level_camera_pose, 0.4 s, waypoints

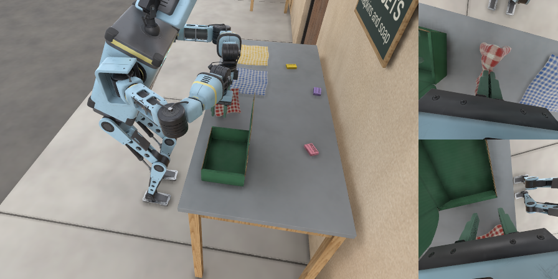R 43 829 983, 0 100 1, -98 0 17, 44. L 89 814 1139, -1 100 -5, 16 5 99, 2. Base. Camera 973, 0 71 70, 100 0 0
R511707496500600501402500517044 L522704535499600495516505599002 B500500500

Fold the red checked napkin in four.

L522705534496597477515523596002
